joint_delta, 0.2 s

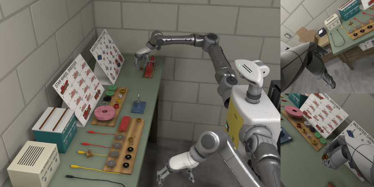R joints 97 107 -94 94 109 -54 -1, 575 -631 153, 1 2 -100, 99 11 1, 14, tips 16 36 134, 26 68 136, 7 64 135, -11 46 60. L joints 18 89 21 137 89 -93 52, 461 401 202, 0 0 -100, -100 0 0, 104, tips 9 10 133, 25 -112 135, 7 -113 135, -11 -113 131. Torso joints 614. Base. Camera 610 1180 1083, -1 -85 -53, -100 2 0

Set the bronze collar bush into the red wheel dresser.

R482516504452501494493486t500510497i499492498m500498499r500499501 L500500499500500500500500 B500500500
